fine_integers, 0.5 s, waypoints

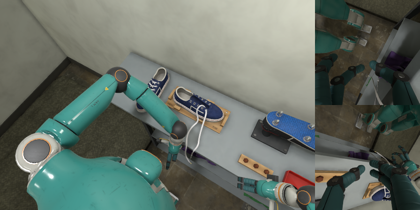R 304 -319 906, -4 46 -88, -40 80 44, 9, tips 0 -14 146, 12 12 147, -12 12 146. L 279 -17 751, -24 0 -97, 91 34 -23, 38, tips 0 13 144, 12 -72 147, -12 -13 146. Base. Camera 144 -131 1693, 31 31 -90, 54 -84 -10
30412,-31854,90639,-6226,29267,7341,885,0,-1374,14581,1152,1234,14676,-1152,1208,14621,27928,-1662,75086,-16890,-23997,2155,3829,0,1269,14358,1152,-7210,14651,-1151,-1331,14624,0,0,0

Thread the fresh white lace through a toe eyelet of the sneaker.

30446,-31851,90636,-6225,29269,7339,895,0,-1370,14585,1152,1253,14678,-1152,1218,14617,28175,-1609,75122,-16829,-23980,2126,5100,0,2519,14617,1151,-7217,14645,-1151,-1490,14635,-36,-40,3
